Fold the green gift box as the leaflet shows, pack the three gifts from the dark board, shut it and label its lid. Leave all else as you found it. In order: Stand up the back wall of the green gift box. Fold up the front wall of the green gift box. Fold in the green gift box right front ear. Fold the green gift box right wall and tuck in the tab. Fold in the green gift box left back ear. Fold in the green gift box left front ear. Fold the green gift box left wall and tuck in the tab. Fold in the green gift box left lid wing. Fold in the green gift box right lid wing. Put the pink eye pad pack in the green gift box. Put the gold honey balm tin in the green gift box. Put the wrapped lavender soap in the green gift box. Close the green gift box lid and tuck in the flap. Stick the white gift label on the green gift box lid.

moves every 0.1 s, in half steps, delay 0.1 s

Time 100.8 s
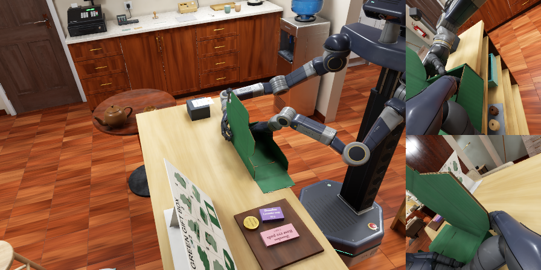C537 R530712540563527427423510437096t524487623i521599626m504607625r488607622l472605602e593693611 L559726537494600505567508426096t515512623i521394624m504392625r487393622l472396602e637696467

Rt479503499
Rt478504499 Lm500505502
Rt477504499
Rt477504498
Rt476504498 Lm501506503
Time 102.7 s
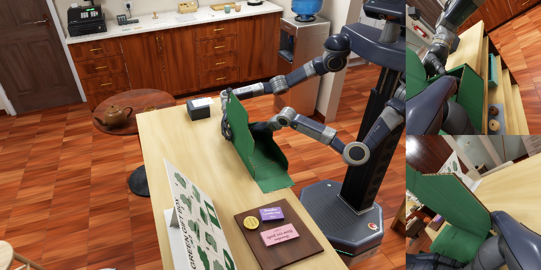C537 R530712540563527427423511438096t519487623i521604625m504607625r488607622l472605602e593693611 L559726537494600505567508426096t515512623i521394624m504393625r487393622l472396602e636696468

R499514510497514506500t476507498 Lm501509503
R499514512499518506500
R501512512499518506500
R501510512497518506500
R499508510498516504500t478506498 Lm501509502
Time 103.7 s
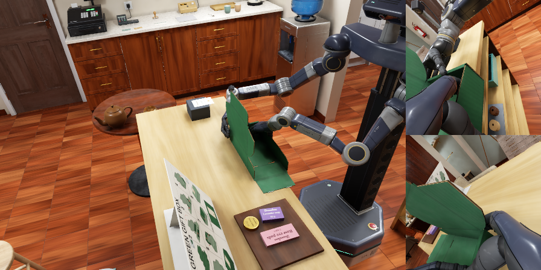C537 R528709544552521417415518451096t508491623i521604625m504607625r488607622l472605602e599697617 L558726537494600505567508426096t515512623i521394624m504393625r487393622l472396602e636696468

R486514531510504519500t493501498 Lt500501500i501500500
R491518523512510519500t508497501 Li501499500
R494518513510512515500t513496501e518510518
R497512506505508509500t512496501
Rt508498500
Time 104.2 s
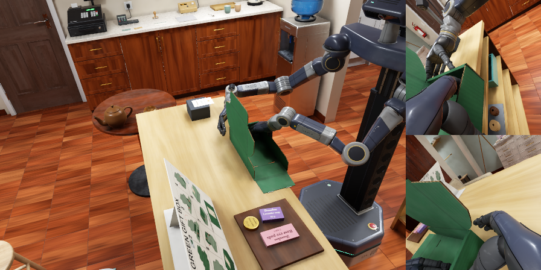C537 R525714550543535417410510457096t509489623i521604625m504607625r488607622l472605602e602699621 L558726537494600505567508426096t515513623i521395625m504394625r487393622l472396602e636696467

Lt500499500i501498499
hold
Li500498499
Rt501500500 Lm500509503
R500502500 Lt499498501
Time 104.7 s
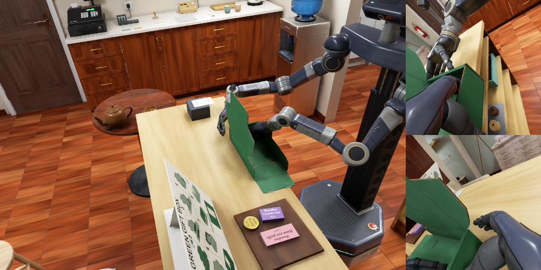C537 R525714550543535417410510458096t515488623i521604625m504607625r488607622l472605602e602699621 L558726537494600505567508427096t516513622i521397625m504394625r487393622l472396602e637696467

hold
hold
Lm501509502
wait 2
Lt500501500
hold
Lm501508502
hold
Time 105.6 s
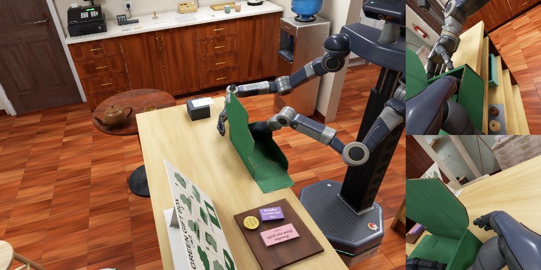C537 R525714550543535417410510458096t515488623i521604625m504607625r488607622l472605602e602699620 L558726537494600505567508426096t515512623i521398625m504394625r487393622l472396602e636696467

hold
Lm501508501
Lt500500499
hold
Lm501508502
Lt500501500
Lt500502499i500495498
Lt499504498
Li500494498
Lt499501500i500496499
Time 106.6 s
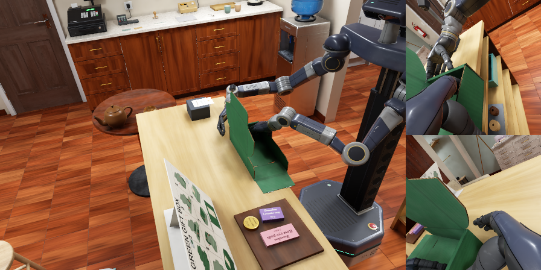C537 R525714550543535417410510458096t515488623i521604625m504607625r488607622l472605602e602699620 L558726537494600505567508427096t515517620i521396625m504393625r487393622l472396602e637696467

Lt499499500i500498499
Li500498499
hold
hold
Lm501509503
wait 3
R497498508502500502500 L511508493i501499499
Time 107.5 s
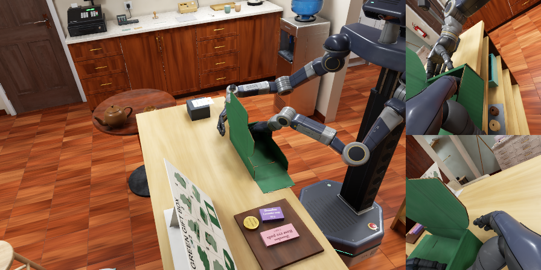C537 R525714550543535417410510458096t515488623i521604625m504607625r488607622l472605602e602699620 L558726537494600505567508426096t515516620i521395624m504393625r487393622l472396602e637696467

R495496522503500506500 L513496489
R499488544503500512500 L513474489t500499501i501499500
R509478561502498520500 L513450491t500497502i500501501
R523462563505496531500 L511420495t501497502m500497499
R534448558509494543500 L507406493500502498500i499501501m499493498e471452491
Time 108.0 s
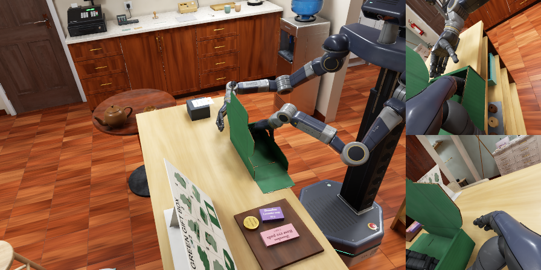C537 R525712561539542418410500457096t515488623i521604625m504607625r488607622l472605602e606699626 L561719535497600503567504426096t515514622i522394624m505402628r487393622l472396602e634692466

R540434551514486556500 L500414482500508498500m499493498
R539428543515480566500e522492533 L492434461498516498500
R531444528517474564500 L481458423498528498500
R523464511518472556500 L474474390498532500500
R519482488521466549500 L482488375500526500500
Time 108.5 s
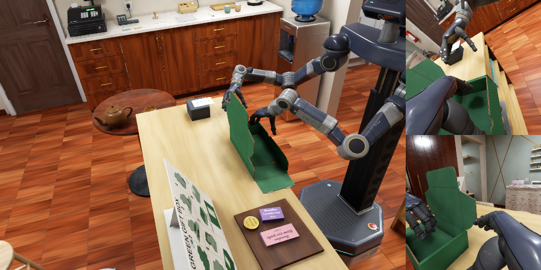C537 R533697573520570431429462440096t515488623i521604625m504607625r488607622l472605602e612698633 L558701523499600502555502416096t516513622i521396625m504394626r487393622l472396602e630681460

R522492470527460545500 L499494373502516500500
R528498453535456542500 L514500375504504502500
R531498443538456541500e458460495 L526506376504494502500e546512447
R534498435538458535500e455456491 L538518378504482502500e563526447
R535500427539460527500e450454480 L542530378504474502500e572538454
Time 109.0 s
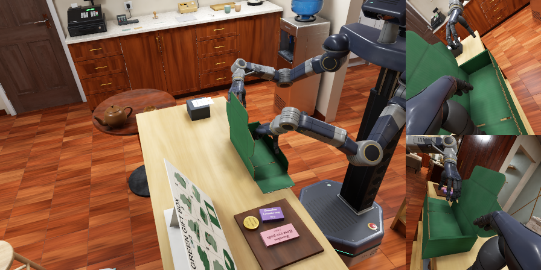C537 R539697563508592462475465410096t515488623i521604625m504607625r488607622l472605602e602689632 L559701489497600504550505413096t515513622i521396625m504394626r487393622l472396602e641684447

R531506409538462520500e438450459 L531540389504472502500e566538469
R523510392537468514500e431448438 L512544399504474502500e546526481
R519524383529478509500e438460424 L481552405504482502500
R519538391520486504500e456480425 L452558412502490502500
R514556429510492503500e484506450 L439542437500496502500
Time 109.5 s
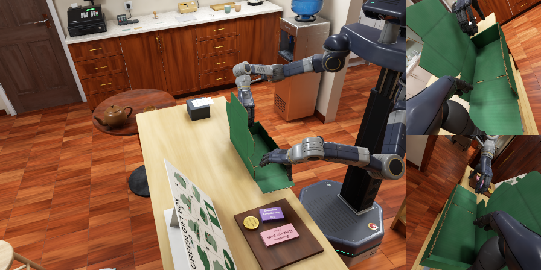C537 R544701537501600495507495400096t515488623i521604625m504607625r488607622l472605602e586678616 L560713460494599508567510427096t516513622i521396625m504394626r487393622l472396602e649688442

R507568471e505528478 L438522463
R505572494e515536494 L445508486
R504570500 L453502503
R504562502 L463500522
R504552500500500500500 L476500537498502500500
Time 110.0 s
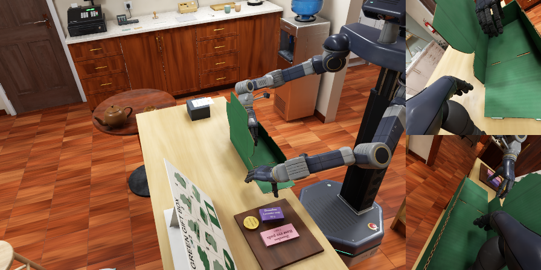C537 R545720530500600498509498400096t515488623i521604625m504607625r488607622l472605602e590686613 L544719453493599508568511427096t515513622i521396625m504394626r487393622l472396602e636677448

R502538500 L489498541496506500500
R502526500 L504498539496510498500
L528496533493516493500
R502514500 L547492526487518490500
Rm500500501 L552486518482506486500
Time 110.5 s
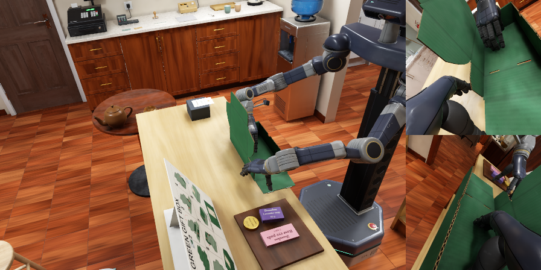C537 R546726530500600497509497400096t515488622i521604625m504606625r488607622l472605602e591689613 L546718463497600503561504421096t515513622i520396625m504394626r487393622l472396602e636679449

L552482520476494479500
L547482528474494479500i501498500
L538488537476502481500i501497499
L523492545480516484500i502498499e477476511
L509496547483528486500
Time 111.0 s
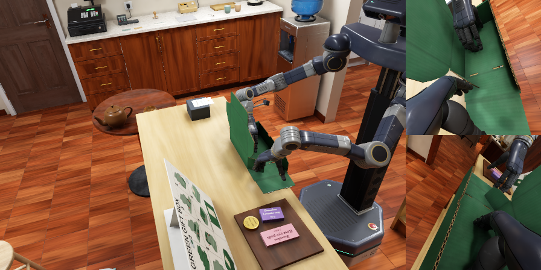C537 R545726530499600497509497400096t515487622i521604625m504606625r488607622l472605602e591689613 L559714469513597481558477422096t515513622i520394624m504394626r487393622l472396602e637678448

Rt499502500 L497498546489536491500
Rt499503500 L489502543496538498500i500499500m500499500
Rt500505501m499501502 L483508544508532503500i499500501
L479514546517524508500
Rt500506502 L479520542529512511500m501499499
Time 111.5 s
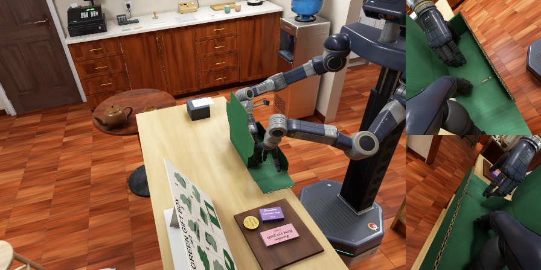C537 R545726530499600497509497400096t516488622i521604625m504607625r488607622l472605602e591689613 L557715481509596474532473409096t516513622i521394624m504394626r487393622l472396603e630675456

L482522538537504512500
Rt499505501 L479518528531500510500
Rm498500500 L478512520519500506500l499498499
L485504510m499500500
hold
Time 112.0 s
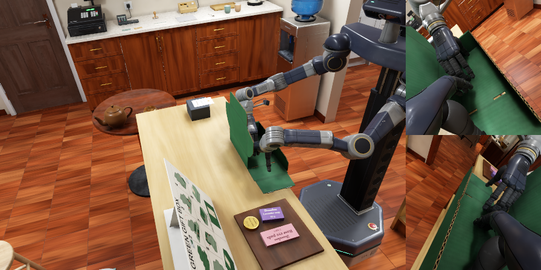C537 R545725530499600497509497400096t515489623i521604625m504607626r488607622l472605602e591689613 L551720491501600498529498404096t516513622i521394624m505393625r487393622l472396602e629679460

Rt499504501
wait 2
R502514500
hold
L500500498
Rm499499501
hold
Ll499501500
hold
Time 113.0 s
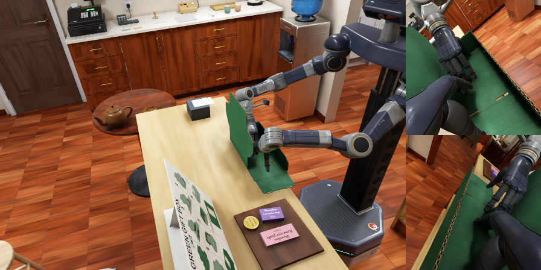C537 R546726530500600497509497400096t515489623i521604625m504607625r488607622l472605602e591689613 L550719491501600498529498404096t516513622i521394624m504393625r487393622l472395602e629679460

Ll499501501
L500500500l499497499
hold
Ll500501501
Rt500503500
Rm499498501
hold
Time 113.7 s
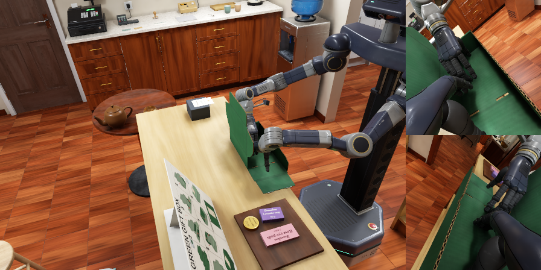C537 R546726530500600497509497400096t515489623i521604625m504607625r488607622l472605602e591689613 L550719491501600498529498404096t516513622i521394624m504393625r487393622l472396602e629679460

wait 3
Rm499497502
hold
hold
Rm499497501
hold
hold
Ll500500499
Rm499497501
Ll500501500
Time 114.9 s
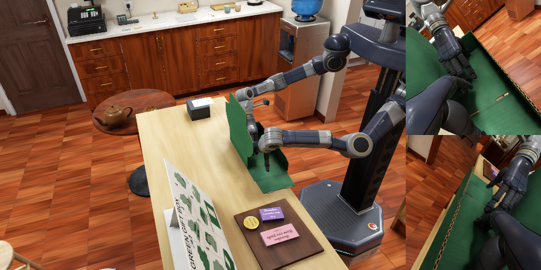C537 R545726530500600497510497401096t515488622i521604625m504607625r488607622l472605602e591689613 L550719491501600498529498404096t516513622i521394624m504393625r487393622l472397603e629679460

Ll499498499
Ll499500500
hold
Rt499504501 Ll500502502
Rm499496501 L507498493496500500500
L520492482486500496500l501504503
L530486467475498491500l500504501
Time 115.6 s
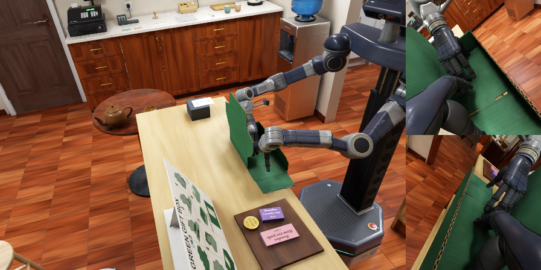C537 R546726530500600497510497400096t515488622i521604625m504606625r488607622l472605602e591689613 L552719489502600493529493405096t516513622i521394624m504393625r487393622l473398604e630679458

L528476451463496486500l500502500e496464479
L527470439463494486500l499498499
L534464433479492492500
L547456443502492500500l500498499
L563442461527496511500l500498499
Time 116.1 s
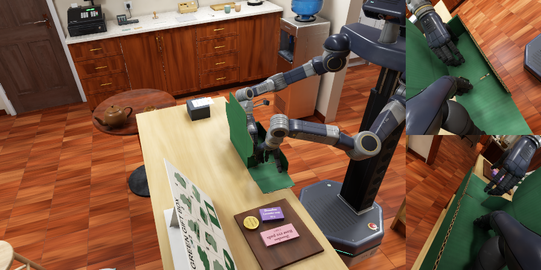C537 R546726530500600497509497400096t515488622i521604625m504607625r488607622l472605602e591689613 L561710473510596474534472410096t516512622i521394624m504393625r487393622l472399604e634674449

L582446483538494517500
L600466504533482514500l500499500
L613490517523470509500l500499500e607586478
L620510522514460504500e615590497
L612530521508458501500e611588519
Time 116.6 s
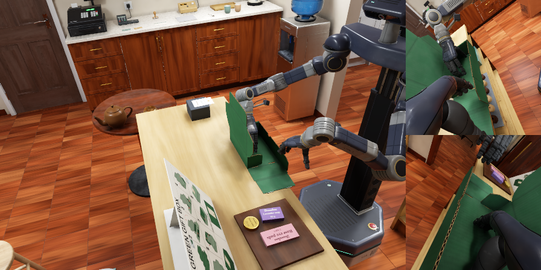C537 R546726530500600497509497400096t515488622i521604625m504606625r488607622l472605602e591689613 L589703473500600498554499416096t516512622i521394624m504393625r487393622l472397603e661695440

L571550516504468500500
Rm500497502 L527566509502478498500
L503572506500486498500
Rt500504501 L489564505500492500500
L468542500500490500500
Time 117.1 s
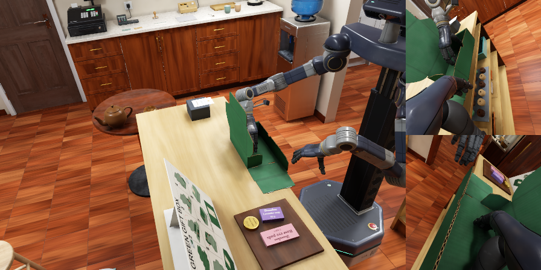C537 R545725530500600497509497400096t515488622i521604625m504606626r488607622l472605602e591689613 L597719476499600500570501428096t516512622i521394624m504393625r487393622l472397603e677710450

L450520494498488498500
L442504495496486496500
L441496501495484493500
Rt500504501 L445492510491486491500
Rm499497501 L449492520491490489500
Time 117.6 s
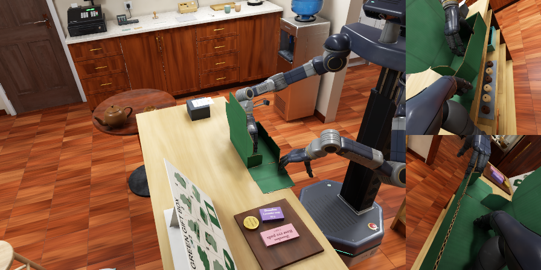C537 R546725530499600497509497400096t515488622i521604625m504606626r488607622l472605602e591689613 L583721476505600496578493438096t516512622i521394624m504394625r488393622l472397603e665704447

L458490533491494491500
L469492545494498495500e453474503
L478496552500500502500m501500500
Rm499497501 L486500553505502509500
L492504553511504513500i501500500
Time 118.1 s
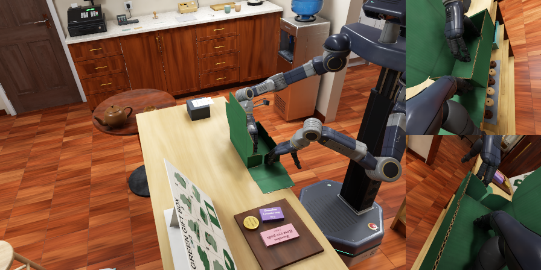C537 R545726530500600497509497400096t515488622i521604625m504606625r488607622l472605602e591689613 L575719488508600494580490440096t516512622i520396624m504394625r488393622l472397603e655700449

L498506550512508516500i501499500
L507508541510510515500
L511506529509510511500i501499500
hold
Rm499497501 L504502504
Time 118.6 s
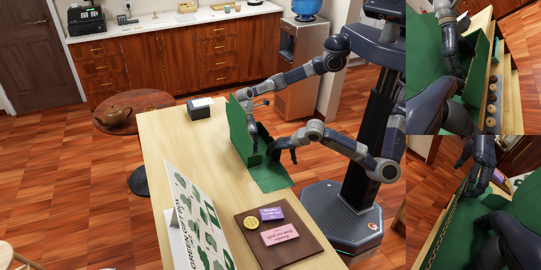C537 R545726530499600497509497401096t515488622i521604625m504606625r488607622l472605602e591689613 L575721497497600503576504435096t516513622i520394624m504394625r488393622l472397603e659706453

hold
Rm499498501
hold
Li502500500
hold
Rt499504501 Li502500500
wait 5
Li501501500
Li501502500
Li501502500
Li501504501
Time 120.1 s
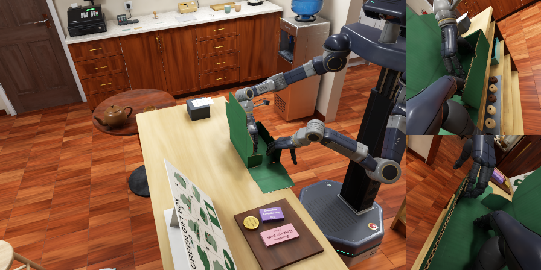C537 R546726530500600497509497400096t515489623i521604625m504606625r488607622l472605602e591689613 L575721497497600503576504435096t516513622i521397624m504394625r488393622l472397603e659706453

Li501505502
Li501506502
Li501506502
hold
Li501505501
hold
Rt500503500 Li501504501
Li501504501
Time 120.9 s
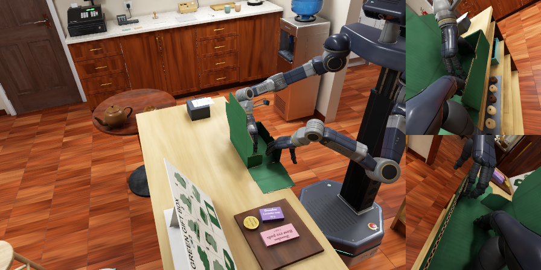C537 R546726530500600497509497400096t515489623i521604625m504607625r488607622l472605602e591689613 L575721498497600503576504435096t516512622i521403626m504394625r488393622l472397603e659706453

hold
hold
hold
hold
Rm498497501 L499498478493494493500
L495494455488488484500i501504501
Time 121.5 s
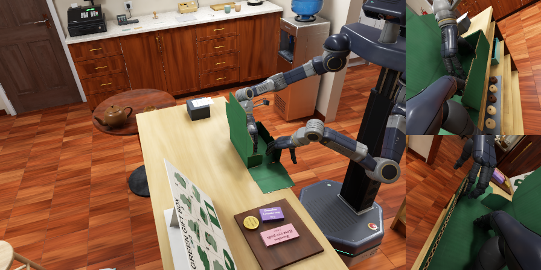C537 R545726530499600497510497401096t515489622i521604625m504607625r488607622l472605602e591689613 L575720496499600501577501436096t516512622i521405627m504394625r488393622l472397603e658705452

L502492432486492482500
Rm499496501 L515494421488496484500
L527498427498498498500i499491498e531498475
L531498441513498514500i499488497
L529488461531494528500i500489497
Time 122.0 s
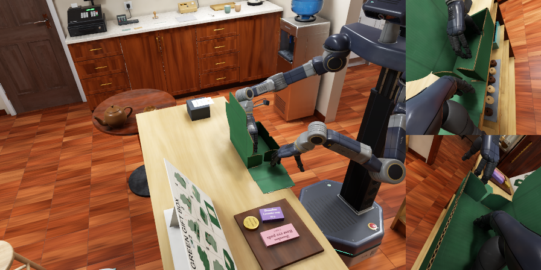C537 R546726530500600497510497401096t515488622i521604625m504607625r488607622l472605602e591689613 L579719478505600498580495440096t516512622i521400626m504394625r488393622l472397603e662703447

L523476476546488540500
L518476482551486546500
L516486482555486547500i500499500
L515508476560488539500
Rt500504501 L514530469563492533500
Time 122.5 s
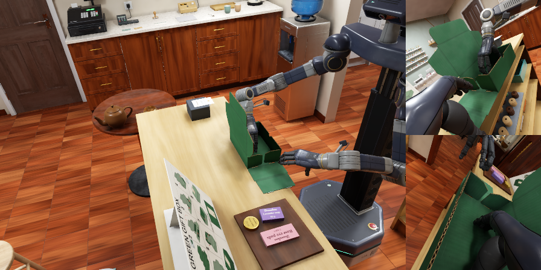C537 R546726530499600497510497401096t515488622i521604625m504607625r488607622l472605602e591689613 L583715473465583543577552462096t515512622i521393624m504394625r488393622l472397603e683719464

Rm499496502 L510548469561496527500
L501556470558498523500
L483554474544500517500
L463544476529502511500
L444522479515502506500
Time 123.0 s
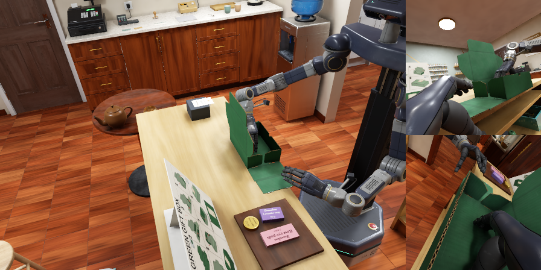C537 R546726530499600497510497401096t515488622i521604625m504606625r488607622l472605602e591689613 L580727467452547574565576494096t515512622i521394624m504394625r488393622l472397603e682721468

Rm500497501 L437502485506500501500
L449482488505496494500e471482471
L467466490509492489500e492492485
L479454492516488486500e504500496
L481446494518486482500
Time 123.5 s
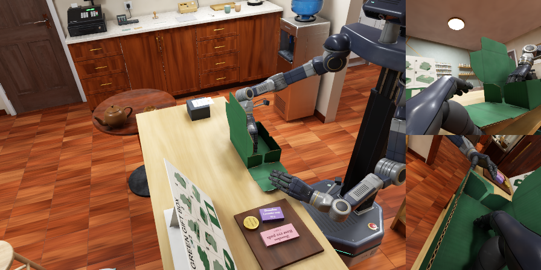C537 R545726530499600497509497400096t515488622i521604625m504606625r488607622l472605602e591689613 L568721463451543576569572504096t515513622i521394624m504394625r488393622l472397603e675717462

L476442497516488480500
Rm499497501 L470442501514490480500
L467456504515492478500t500499501
L469476505519492472500
L470490501526492467500t500498500
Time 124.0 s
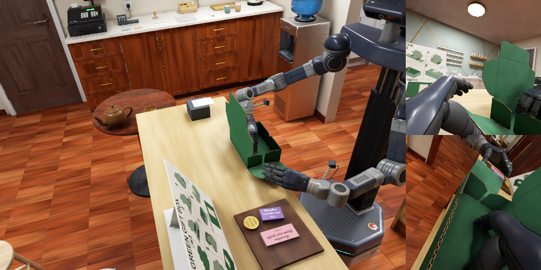C537 R545726530499600497509497400096t515488622i521604625m504606625r488607622l472605602e591689613 L560708464453542578582553521096t515513623i521394624m504394625r488393622l472397603e674715459

L472500497529492461500
L470506497531494459500e482474466
L470510501531498459500t501498500
L467514504527504457500t501500500
L464518512525508457500t502503499
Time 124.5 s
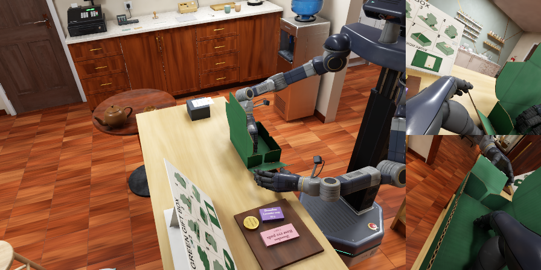C537 R546726530499600497509497400096t515488622i521604625m504606625r488607622l472605602e591689613 L552710464467535588594511531096t514513621i521394624m504394625r488393622l472397603e667708450

L467516528518512464500t502504499
L471510545509518475500
Rm499497502 L473504557502520484500
L476502566499518490500t502499500
L478504570497514494500t502498501
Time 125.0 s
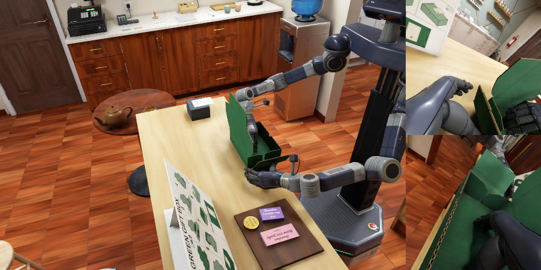C537 R545726530499600497509497401096t515488622i521604625m504606625r488607622l472605602e591689613 L545712477490533594598487516096t515519619i521394624m504394625r488393622l472397603e652698449

L480502568494510495500t502498501
L488488549494502495500e488490499
L497476526495492491500t500499501
L503476510502484482500
Rm499497501 L503484506509478477500
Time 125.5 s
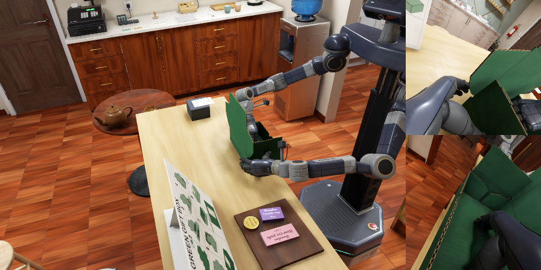C537 R546725530499600497510497401096t515489622i521604625m504606626r488607622l472605602e591689613 L543709488492536593596478517096t514517620i521394624m504394625r488393622l472397603e650696449

L503494512506472481500
L502500520503468490500
L497504528499468508500
Rm499498501 L492510533494474521500t504498501
L492514533491484523500t505497501
